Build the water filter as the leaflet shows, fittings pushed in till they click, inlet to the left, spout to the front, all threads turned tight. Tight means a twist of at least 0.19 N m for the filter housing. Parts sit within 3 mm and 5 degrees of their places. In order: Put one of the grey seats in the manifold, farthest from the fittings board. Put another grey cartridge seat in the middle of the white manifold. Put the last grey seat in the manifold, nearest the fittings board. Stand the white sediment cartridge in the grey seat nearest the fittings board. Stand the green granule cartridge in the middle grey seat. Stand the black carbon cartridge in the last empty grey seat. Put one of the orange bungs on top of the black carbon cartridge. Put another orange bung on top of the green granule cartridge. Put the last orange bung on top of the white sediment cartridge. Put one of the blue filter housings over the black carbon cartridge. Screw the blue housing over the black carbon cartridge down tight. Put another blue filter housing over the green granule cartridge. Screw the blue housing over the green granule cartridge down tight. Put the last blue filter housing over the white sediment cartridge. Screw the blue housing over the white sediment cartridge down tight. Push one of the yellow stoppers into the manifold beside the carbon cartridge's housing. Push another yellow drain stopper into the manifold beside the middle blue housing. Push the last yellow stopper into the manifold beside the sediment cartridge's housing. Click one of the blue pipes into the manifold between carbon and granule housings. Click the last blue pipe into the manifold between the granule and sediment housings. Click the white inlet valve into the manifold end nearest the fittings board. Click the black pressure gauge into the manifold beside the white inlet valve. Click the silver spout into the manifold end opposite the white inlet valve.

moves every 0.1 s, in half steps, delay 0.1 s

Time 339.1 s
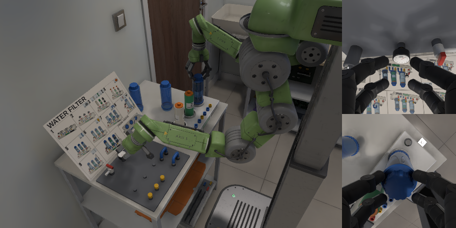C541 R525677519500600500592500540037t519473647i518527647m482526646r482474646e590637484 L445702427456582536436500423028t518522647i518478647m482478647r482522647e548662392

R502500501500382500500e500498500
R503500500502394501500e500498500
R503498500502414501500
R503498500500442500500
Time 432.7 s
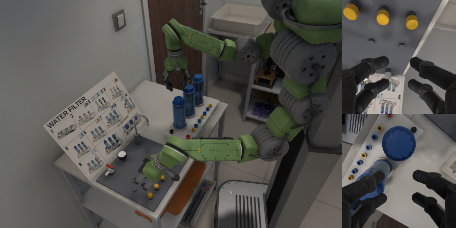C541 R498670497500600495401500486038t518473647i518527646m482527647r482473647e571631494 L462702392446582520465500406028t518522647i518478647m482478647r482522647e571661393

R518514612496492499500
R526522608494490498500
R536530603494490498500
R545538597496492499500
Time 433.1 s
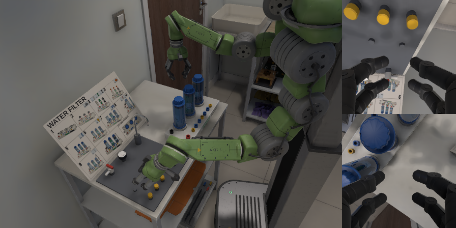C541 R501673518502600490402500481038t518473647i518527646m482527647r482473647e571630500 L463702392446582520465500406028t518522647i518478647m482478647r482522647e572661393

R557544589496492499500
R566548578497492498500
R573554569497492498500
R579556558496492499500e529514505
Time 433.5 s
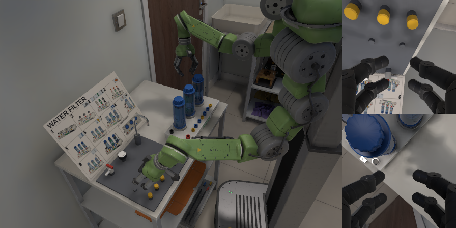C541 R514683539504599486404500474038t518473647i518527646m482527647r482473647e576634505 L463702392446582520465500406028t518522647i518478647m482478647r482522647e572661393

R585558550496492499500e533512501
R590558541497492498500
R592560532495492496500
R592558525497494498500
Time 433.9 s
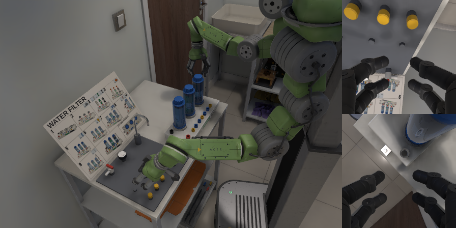C541 R530695548505598482405499469038t518473647i518527646m482527647r482473647e581636505 L463702392446582520465499406028t518522647i518478647m482478647r482522647e572661393

R595560519498494496500
R597560513498494496500
R598560509497494498500
R596560505497494498500
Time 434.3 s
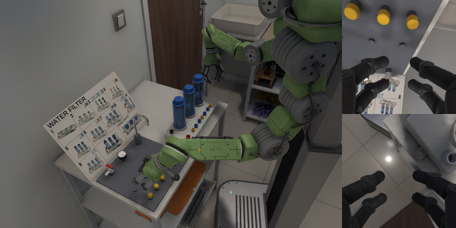C541 R550707553508597479407500464038t518473647i518527646m482527647r482473647e588640501 L463702392446582520465499406028t518522647i518478647m482478647r482522647e571661393

R594562501498494496500e518510484 Le500502500
R589562497498494496500
R572558496
R553550494500498497500
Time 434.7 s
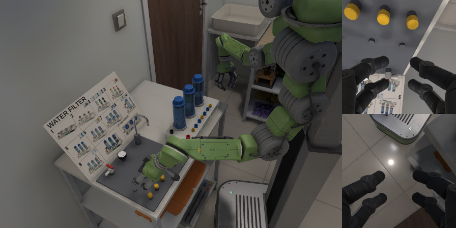C541 R570721553510597476408499460038t518473647i518527646m482527647r482473647e592643498 L463702392446582520465500406028t518522647i518478647m482478647r482522647e571661393

R531538497
R514524498
R506510499
R503502500
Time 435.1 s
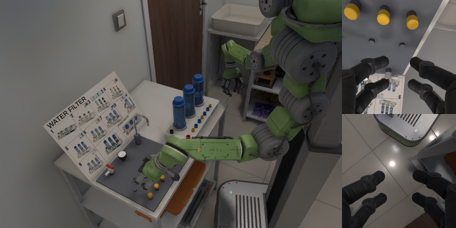C541 R578730552511596476409500460038t518473647i518527646m482527647r482473647e592646497 L463702392446582520465499406028t518522647i518478647m482478647r482522647e571661393

hold
hold
B498501498
B488503487
B473508471
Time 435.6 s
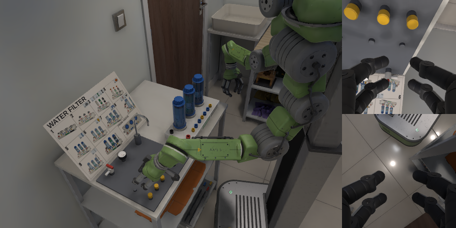C541 R578730552511596476409500460038t518473647i518527646m482527647r482473647e593646497 L463702392446582520465499407028t518522647i518478647m482478647r482522647e572661393

B460512456
B455514451
B458513455
B470509468
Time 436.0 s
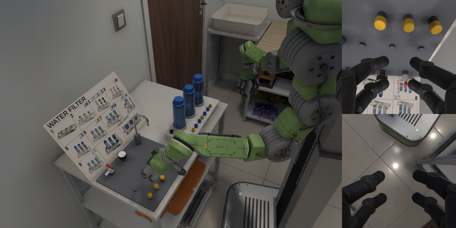C541 R605730547508596475405500470038t518473647i518527646m482527647r482473647e613646490 L472702402449582526454499411028t518522647i518478647m482478647r482522647e581661390

B487504485
hold
hold
hold
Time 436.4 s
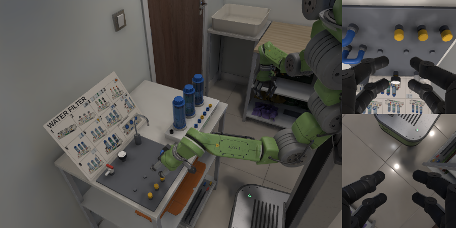C541 R619729542506597475403500476038t518473647i518527646m482527647r482473647e623646486 L478702404450582529449500414028t518522647i518478647m482478647r482522647e584661388

hold
hold
hold
hold
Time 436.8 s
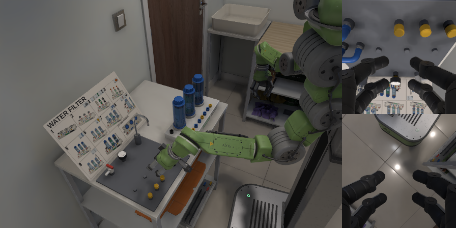C541 R618730544507596475403500476038t518473647i518527646m482527647r482473647e623646486 L477702406450582529449499414028t518522647i518478647m482478647r482522647e585661388

hold
hold
L496512502i500501500m500501500r500499500
L499522502t500496499i500506498m500506498r500494498
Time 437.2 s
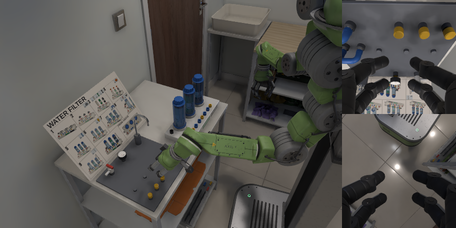C541 R618730543507597475403500476038t518473647i518527646m482527647r482473647e623646486 L477702405450582529449500414028t518522647i518478647m482478647r482522647e584661388

L502534501t500498500i500501500m500502500r500499500
L502544501t500496499i500505499m500505499r500495499
L500550500t500501501i500498501m500498501r500502501
L500548500
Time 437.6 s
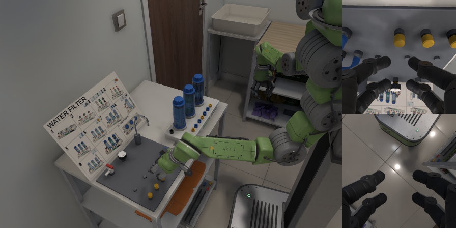C541 R618730543507597475403500476038t518473647i518527646m482527647r482473647e623646486 L476709406451582529449500414022t518519646i518481646m482481646r482518646e584662388

L500536500500500500500
L501522498m500499500
L503508500
hold
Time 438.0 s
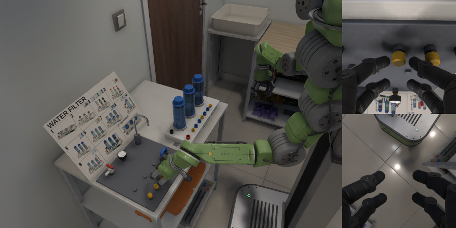C541 R618730543507596475403500476038t518473647i518527646m482527647r482473647e623646486 L476718406451582529449500414025t518521647i518480647m482480647r482520647e584663388

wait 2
L501500498
hold
L502498497
L505496497
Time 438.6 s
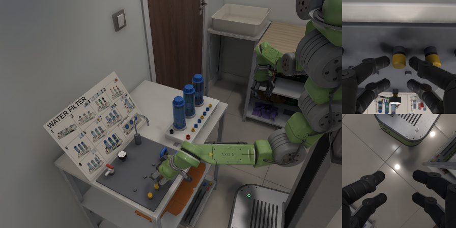C541 R618730543507596475403500476038t518473647i518527646m482527647r482473647e623646486 L476718406451582529449500414025t518521647i518480647m482480647r482520647e584663388

L507496498
L504498498
hold
hold
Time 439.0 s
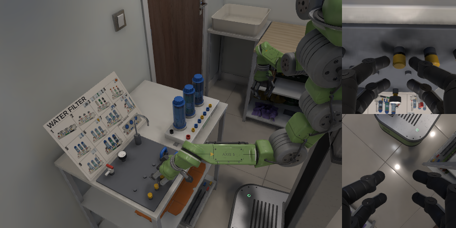C541 R618730543507596475403500476038t518473647i518527646m482527647r482473647e623646486 L477718406451582529449500414025t518521647i518480647m482480647r482520647e585663388

hold
hold
L502498497
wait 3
Lt500494500i500505500m500505500r500495500
hold
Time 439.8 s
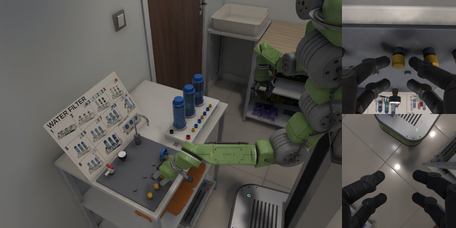C541 R618730543507596475403500476038t518473647i518527646m482527647r482473647e623646486 L477718405451582529449500414025t518521647i518480647m482480647r482520647e585663388

Lt500494499i500505500m500505500r500495500
Lt500494500i500505500m500505500r500495500
Lt500499500i500501500m500505500r500495500
Lm500505500r500494500
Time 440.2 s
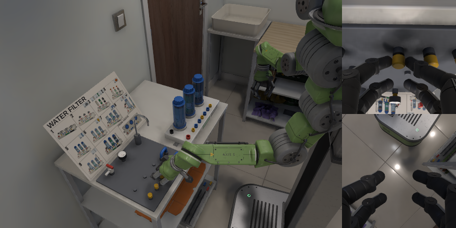C541 R618730543507596475403500476038t518473647i518527646m482527647r482473647e623646486 L477718405451582529449500414015t518514647i518483647m482485647r482514647e585663388

Lt500500499m500505500r500494500
Li500501499m500505500r500494500
Lm500505500r500495500
Lt500493497i500510496m500508496r500492496
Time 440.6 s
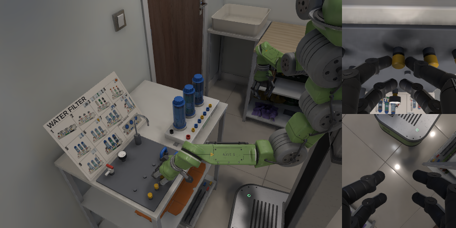C541 R618730543507596475403500476038t518473647i518527646m482527647r482473647e623646486 L477718405451582529449500414016t518515647i518483647m482491647r482508647e585663388

Lt500480491i500529486m500525485r500474484
Lt500469482i500543473m500538470r500461469
L503494500t500467478i500546467m500542465r500458464
L503482500m500541466r500459465
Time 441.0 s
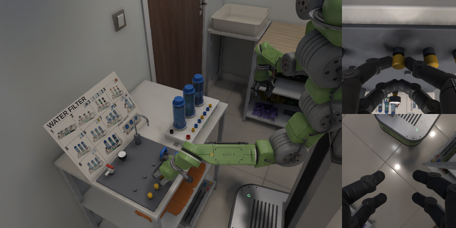C541 R618730543507596475403500476038t518473647i518527646m482527647r482473647e623646486 L477718405451582529449500414011t518512646i518485646m482495645r482504645e585663388

L503468502t500468480m500540467
L505456507
L517450524r500459466
L531446548
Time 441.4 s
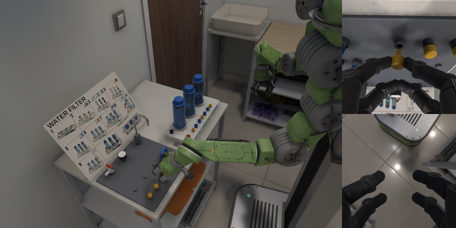C541 R618730543507596475403500476038t518473647i518527646m482527647r482473647e623646486 L477712406451582529449500414010t518512645i518485646m482495645r482504645e586662388

L545452569
L553462584
L557470589
L560478589
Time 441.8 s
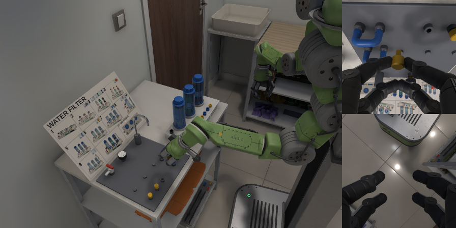C541 R618730543507596475403500476038t518473647i518527646m482527647r482473647e623646486 L486702420450582528449499414010t518512645i518485646m482495645r482504645e592661387

L560484589501500498500
L560488591
L560490591
L560494591
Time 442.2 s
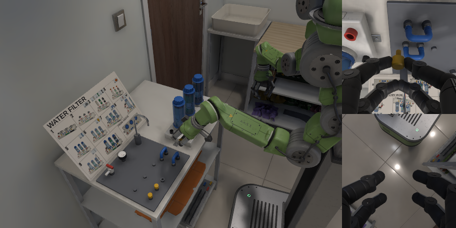C541 R618730543507596475403500476038t518473647i518527646m482527647r482473647e623646486 L499698439450582528450499413010t518512645i518485646m482495645r482504645e596660384

L557494592
L557496592
L557500592
L558502595
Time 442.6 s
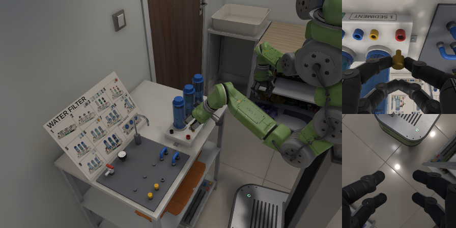C541 R618730543507596475403500476038t518473647i518527646m482527647r482473647e623646486 L511697459450582528450499413010t518512645i518485646m482495645r482504645e593660384

L555502595
L554502596
L552506595
L549508596
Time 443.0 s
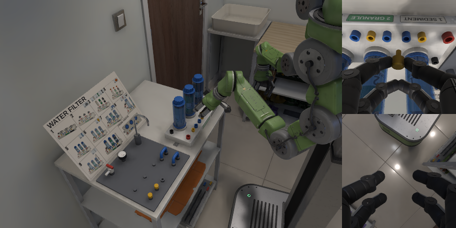C541 R618730543507596475403500476038t518473647i518527646m482527647r482473647e623646486 L523697479450582528450499413010t518512645i518485646m482495645r482504645e587659393

L546510596
L544514596
L535520587
L527522572
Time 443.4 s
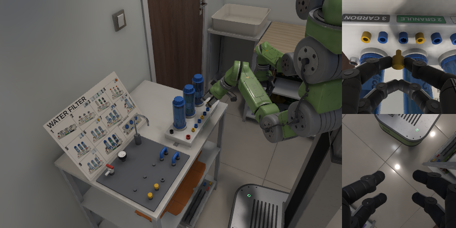C541 R618730543507596475403500476038t518473647i518527646m482527647r482473647e623646486 L534700500450582528450499413010t518512645i518485646m482495645r482504645e584657408

L516524551503500500500
L507522526
L502516507
hold
